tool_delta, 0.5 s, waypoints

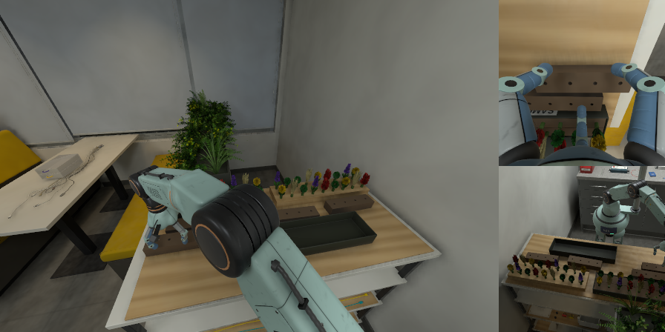R -283 542 371, 1 100 0, -94 1 34, 97, tips 0 -57 146, 49 28 146, -49 28 146. Base. Camera 660, 0 54 84, 100 0 0

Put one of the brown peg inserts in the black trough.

R490509554499500500501t500500500i501501500m499501500 B500500500
